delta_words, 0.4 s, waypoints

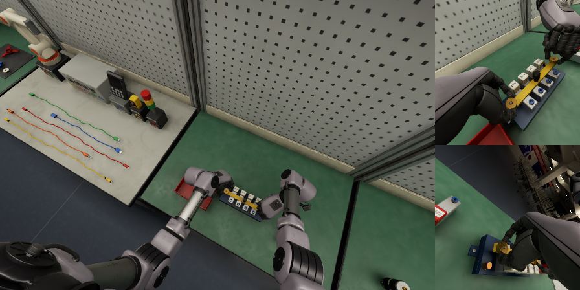R 206 900 121, -23 96 16, -74 -7 -67, 12, tips 15 27 124, 22 66 126, 5 43 74, -11 40 66, -27 38 59. L 40 901 211, 16 94 -31, -78 -7 -63, 12, tips 15 -27 124, 22 -65 126, 5 -43 74, -11 -40 66, -27 -37 59. Base. Camera 1806, 0 90 44, 100 0 0

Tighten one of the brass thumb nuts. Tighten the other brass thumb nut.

R right 0 ccw 4 tipleft 1 close 12t500510497i499489496m500500498r500500499l500500500 L down 2 near 1 tipnear 1 ccw 4 tipright 1 close 12t502484495i499515495m500500497r500500497l500500498
